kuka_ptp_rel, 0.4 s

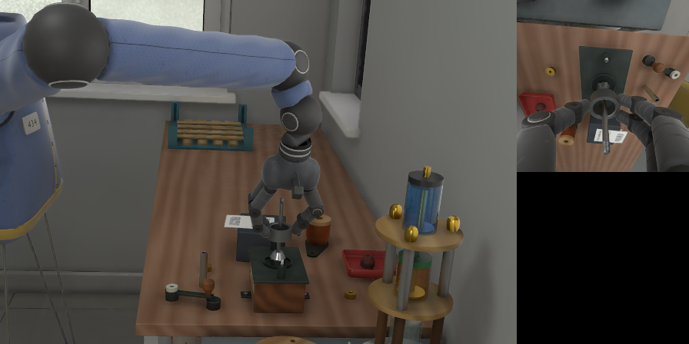R joints 125 49 -123 105 -67 33 -40, 736 -287 161, -7 30 -95, -99 -12 4, 42, tips 0 -32 176, 15 33 178, -15 33 178. Torso joints 531. Base. Camera 703 -1702 737, -1 95 -31, 100 3 6

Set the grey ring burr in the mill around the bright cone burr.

PTP_REL {A1 -3.05, A2 0.51, A3 -0.10, A4 0.54, A5 1.87, A6 -2.78, A7 0.04}
GRIP(27.7)
